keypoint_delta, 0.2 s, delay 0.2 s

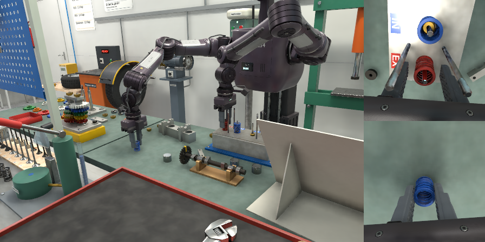R -225 469 1093, 0 100 0, 61 0 79, 26. L 167 390 1085, 0 100 0, -61 0 -79, 44. Base. Camera 1360, -2 32 95, 100 5 0

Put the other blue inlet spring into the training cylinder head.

R500500500516501521484501479 L499489500498499496503499503 B500500500
